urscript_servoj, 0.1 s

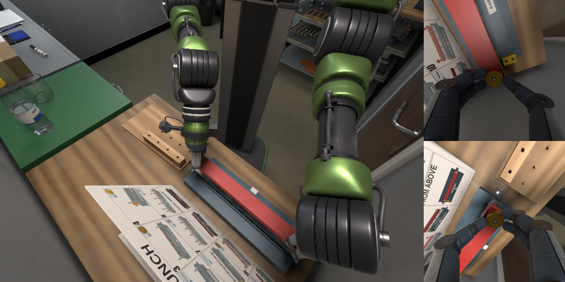R joints -29 -1 101 -9 -61 -165, 471 -22 129, -3 -1 -100, -96 -28 3, 23, tips 0 -21 146, 12 19 147, -12 20 147. L joints 0 29 60 -32 -112 -57, 595 270 129, 1 -2 -100, -62 78 -2, 24, tips 0 21 146, 12 -20 147, -12 -20 147. Torso joints 812. Base. Camera 733 97 604, -55 -17 -82, -33 95 2
servoj([-0.5046, -0.0252, 1.7547, -0.1571, -1.0728, -2.8881]) # right
rq_move(208) # right
set_thumb([0.000, -0.021, 0.146]) # right
set_index([0.012, 0.019, 0.147]) # right
set_middle([-0.012, 0.020, 0.147]) # right
servoj([-0.0050, 0.4978, 1.0465, -0.5515, -1.9481, -0.9974]) # left
rq_move(206) # left
set_thumb([0.000, 0.021, 0.146]) # left
set_index([0.012, -0.020, 0.147]) # left
set_middle([-0.012, -0.020, 0.147]) # left
set_torso([0.812])
set_base([0.000, 0.000, 0.0000])

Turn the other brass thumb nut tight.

servoj([-0.5220, -0.0190, 1.7476, -0.2358, -1.0960, -2.7586]) # right
rq_move(216) # right
set_thumb([0.000, -0.020, 0.145]) # right
set_index([0.012, 0.015, 0.147]) # right
set_middle([-0.012, 0.017, 0.147]) # right
servoj([-0.0138, 0.4811, 1.0716, -0.5883, -1.8992, -1.0979]) # left
rq_move(239) # left
set_thumb([0.000, 0.022, 0.145]) # left
set_index([0.012, -0.014, 0.147]) # left
set_middle([-0.012, -0.014, 0.146]) # left
set_base([0.000, 0.000, 0.0001])
